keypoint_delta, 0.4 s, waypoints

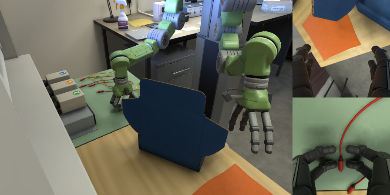R -124 622 843, 0 100 0, 85 0 53, 17, tips 18 -17 131, 18 17 130, -18 17 131, -18 -17 130. L 291 448 451, -4 94 -34, -3 34 94, 126, tips 18 74 147, 18 -74 147, -18 -74 147, -18 74 147. Base. Camera 619, -1 55 83, 100 2 0

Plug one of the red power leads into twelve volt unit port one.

R499502500513501508488501492t500506500i500491500m500494500r500505500 L500500500500500500500500500 B500500500
